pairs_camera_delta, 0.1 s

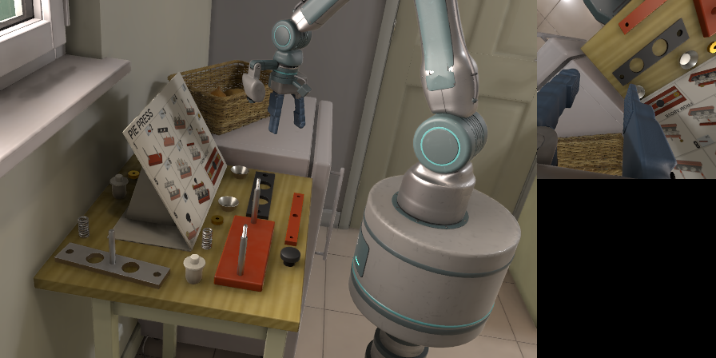R 18 -136 1398, -16 86 48, -85 13 -51, 68. Base. Camera 710, 11 -87 -47

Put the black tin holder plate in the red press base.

position x=-29 y=+58 z=-3 rotation rx=-3.1 ry=+15.8 rz=+10.7 | base forward=+0 left=+0 turn_left=+0.0
